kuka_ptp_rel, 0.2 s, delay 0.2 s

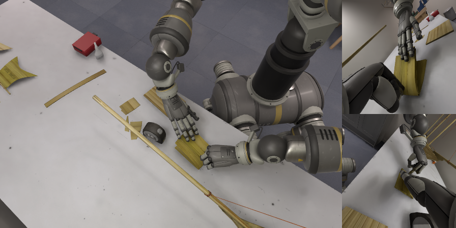R joints 68 -9 -82 52 87 -62 -67, 494 210 783, 3 -4 -100, -47 88 -5, 25, tips 47 87 62, 22 121 82, 3 128 86, -15 122 82, -34 103 72. L joints -25 49 4 113 27 -16 18, 427 352 769, 32 -6 -95, -93 17 -33, 0, tips 18 -37 67, 14 -42 105, 5 -36 62, -8 -33 55, -18 -32 50. Torso joints 237. Camera 578 566 1466, -8 -48 -87, -99 14 1

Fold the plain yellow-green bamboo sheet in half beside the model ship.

R: PTP_REL {A1 -0.92, A2 -1.42, A3 0.40, A4 -3.98, A5 0.24, A6 0.45, A7 -3.05}
R: GRIP(24.5)
R: SET_little({little_x 0.4, little_y 0.1, little_z -1.2})
